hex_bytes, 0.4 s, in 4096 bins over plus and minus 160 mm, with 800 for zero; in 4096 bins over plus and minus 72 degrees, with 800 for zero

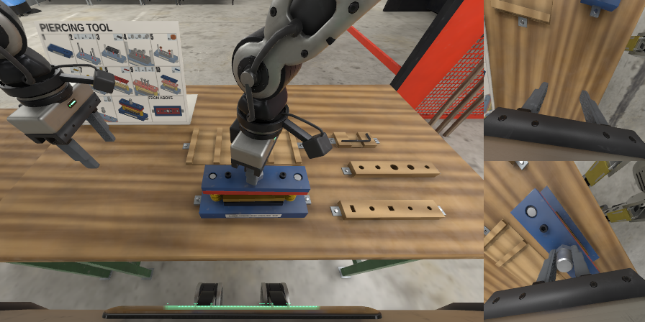R 28 295 203, 0 100 0, -42 0 -91, 27. L -290 271 244, 0 100 0, 0 0 -100, 62. Base. Head 0 52. Camera 1285, 0 79 62, 100 0 0

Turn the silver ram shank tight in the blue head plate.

7FF7FE804800800806A4F8008008008008008006FE800800800800800
